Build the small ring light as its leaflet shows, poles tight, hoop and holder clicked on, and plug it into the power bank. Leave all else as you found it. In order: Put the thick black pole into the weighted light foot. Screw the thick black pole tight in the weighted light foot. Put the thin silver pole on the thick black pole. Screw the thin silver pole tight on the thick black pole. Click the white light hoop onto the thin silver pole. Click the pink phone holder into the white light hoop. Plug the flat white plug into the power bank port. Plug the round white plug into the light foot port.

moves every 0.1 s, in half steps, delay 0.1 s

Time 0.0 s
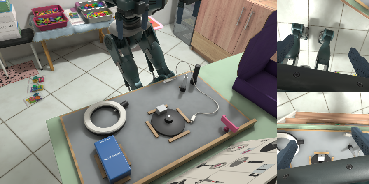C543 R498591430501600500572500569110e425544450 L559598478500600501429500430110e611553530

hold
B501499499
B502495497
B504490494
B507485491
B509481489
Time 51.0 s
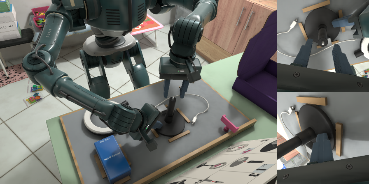C543 R525640360557569544446572457000e429593374 L533611367499600499400499496041e562564436

L520504538500402502500
L520518540500396502500e550492531
L520518540502394502500
L520516540502394502500
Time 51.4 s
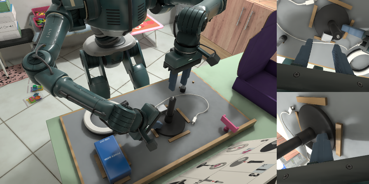C543 R525640360557569544446572457000e429593374 L536609374500600499419499442041e571562442

L521518542502394502500
L521518542502394502500
L520516540502394500500
L520516540502394500500
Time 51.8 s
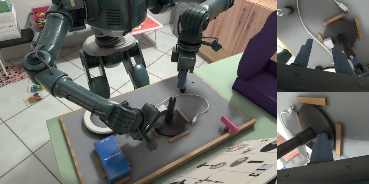C543 R525640360557569544446572457000e429594374 L540612384500600499484499401041e580561449

L520516540500394502500
L521516542500394502500e530490535
L521516542502394500500e528486537
L520516540502394500500e523490532
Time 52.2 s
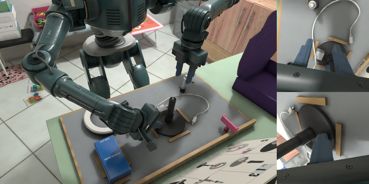C543 R525640360557569544446572457000e429594374 L545616394500600499566500425041e587559456

L520516540500394500500e524492534
L521518542500394500500e524492538
L520516540500396502500
L516512533500412502500
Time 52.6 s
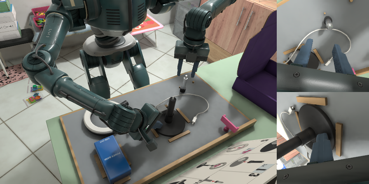C543 R525640360557569544446572457000e429593374 L550620404501600500600499495041e593557464

L513512527502430500500
L508508515502460500500
L502502504502486500500
hold
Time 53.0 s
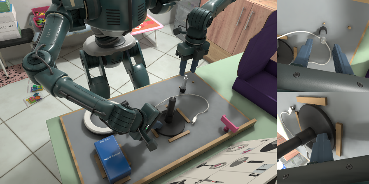C543 R525640360557569544446572457000e429593374 L552622410500600500590500543041e596557469

hold
L500516498
L500534498
L502550498
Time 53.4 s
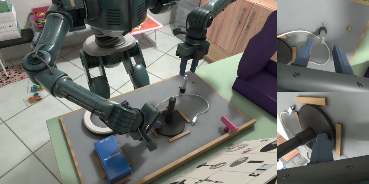C543 R525640360557569544446572457000e429594374 L552623410500600501589499546041e596557469

L502560498
L500556498
L500546498
L500536500e499512494
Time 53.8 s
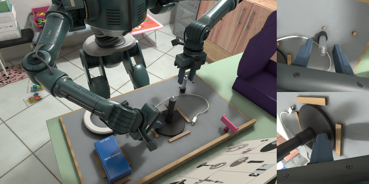C543 R525640360557569544446572457000e429593374 L552634410500600501589499545041e596563467

L500530498e500506496
L500518498
hold
hold
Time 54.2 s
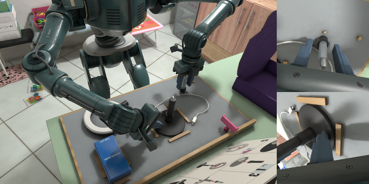C543 R525640360557569544446572457000e429593374 L552640410500600501589499545041e596565466

hold
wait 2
L500498498
hold
hold
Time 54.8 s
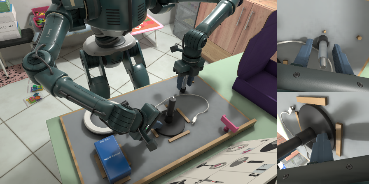C543 R525640360557569544446572457000e429593374 L552640410500600501589499545041e596565466

hold
L502502498500500500460
hold
L500502500
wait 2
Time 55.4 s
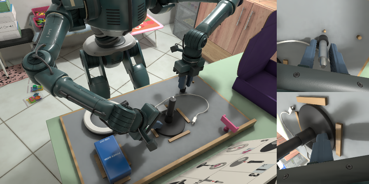C543 R525640360557569544446572457000e429593374 L552640410500600501589499545027e596565466

hold
hold
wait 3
L502484498
L500462498500498500500
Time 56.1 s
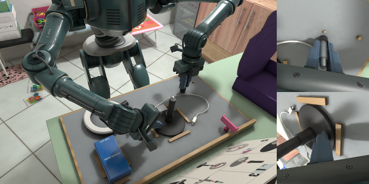C543 R525640360557569544446572457000e429593374 L552640410500600501589499545014e596565466

L497440492500492500500
L492428483500478500500
L482432460502448500500
L471444439502422500500
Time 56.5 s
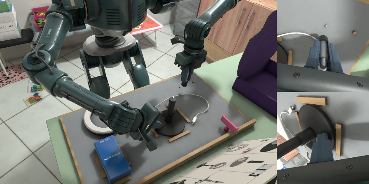C543 R525640360557569544446572457000e429593374 L552628408500600500585499552014e595559467

L466454429500408500500e448468447
L466458429498404500500e444468450
L468460427498404500500e441472452
L468460427500404500500
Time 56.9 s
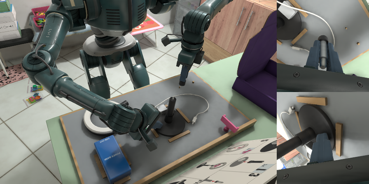C543 R525640360557569544446572457000e429593374 L545617394500600501536499593014e585553456

L468460429500404500500
L468460429500406500500
L468462429500408500500
L471464435498414500500
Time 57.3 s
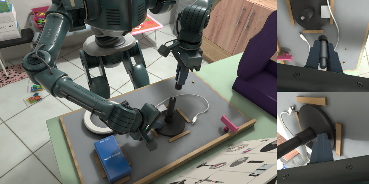C543 R525640360557569544446572457000e429593374 L539609381500600501474499597014e570549445

L479474450498432498500
L486482465500456498500
L492492481500478500500
hold
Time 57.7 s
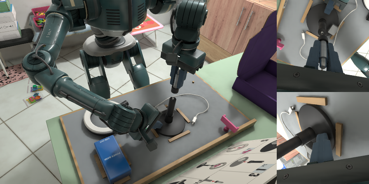C543 R525640360557569544446572457000e429593374 L533602368500600501427500568014e555549438

hold
L502502498500500500500
hold
L502510496
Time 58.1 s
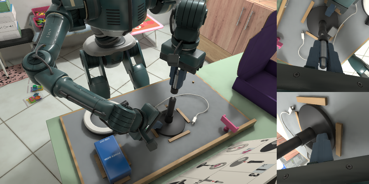C543 R525640360557569544446572457000e429593374 L533601367500600501423500563014e555549438

L501524494
L501530494
L500528496
L502522498498500500500
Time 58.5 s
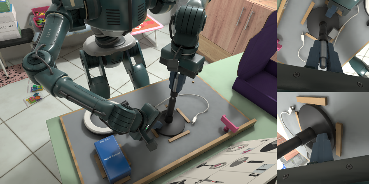C543 R525640360557569544446572457000e429593374 L533605366500600501423500563014e555551437

L502518500
L502512498500516500500
L502508498500542500500
L502508498500570498500
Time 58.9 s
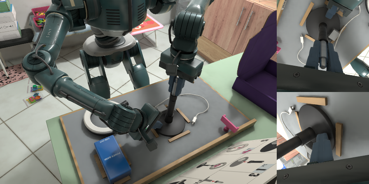C543 R525640360557569544446572457000e429593374 L533608366500600500425500567014e556552437

L502508496500594498500
L502508496500608500500
L502508496500612498500
L502508496500612498500
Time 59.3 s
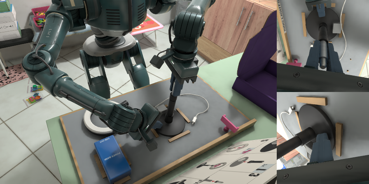C543 R525640360557569544446572457000e429593374 L533608366500600500480500598014e557554437

L502508496500614498500
L502508496498614498500
L502508496498614498500
L502508496498612498500
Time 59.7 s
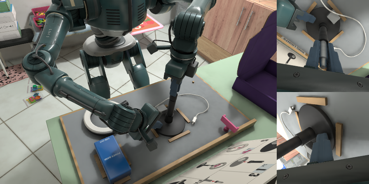C543 R525640360557569544446572457000e429593374 L533608366500600500559500581014e557556436

L502508496498612498500
L502508496498612498500
L502508496498612500500
L500508496498612500500
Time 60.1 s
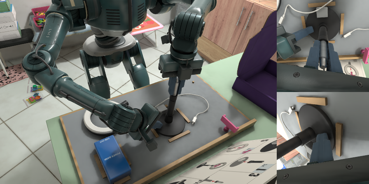C543 R525640360557569544446572457000e429593374 L533608366500600500599500511014e558558436

L500508496498612500500
L500508496498614500500
L500508496498612500500
L500508496498614500500
